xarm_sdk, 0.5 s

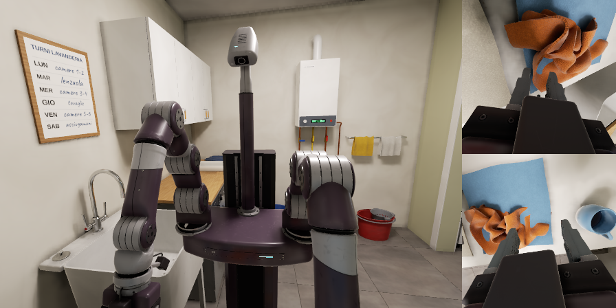R 441 -187 1043, 28 0 -96, 0 -100 0, 69. L 430 74 921, -6 -48 -88, -29 -83 47, 28. Base. Camera 714 70 1484, -97 -17 -19, -16 99 -3
right.set_servo_cartesian([441.2, -186.6, 1042.7, 179.9, -16.5, 0.1])
right.set_gripper_position(624)
left.set_servo_cartesian([430.5, 73.8, 920.6, 151.7, -5.3, -16.6])
left.set_gripper_position(253)
base.move(0.0, 0.0, 0.0)

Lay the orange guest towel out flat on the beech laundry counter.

right.set_servo_cartesian([441.5, -186.6, 1042.5, 179.9, -16.5, 0.1])
left.set_servo_cartesian([430.8, 70.3, 908.8, 152.1, -5.0, -16.7])
left.set_gripper_position(226)
